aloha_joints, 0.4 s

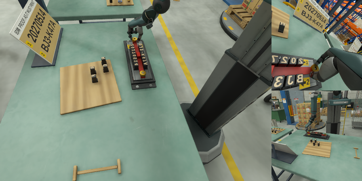R joints 58 74 100 -32 0, 352 -432 53, 0 0 -100, 53 -85 0, 13, tips 16 28 125, 15 67 125, 7 45 62. Torso joints 930. Base. Camera 717 200 555, -32 -51 -80, -88 48 4
[1.006, 1.295, 1.752, -0.554, 0.004, 0.13, 0.016, 0.028, 0.125, 0.015, 0.067, 0.125, 0.007, 0.045, 0.062, 0.930, 0.000, 0.000, 0.000]

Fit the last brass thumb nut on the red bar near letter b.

[1.006, 1.288, 1.758, -0.552, 0.004, 0.21, 0.015, 0.023, 0.125, 0.015, 0.071, 0.125, 0.007, 0.045, 0.062, 0.930, 0.000, 0.000, 0.000]
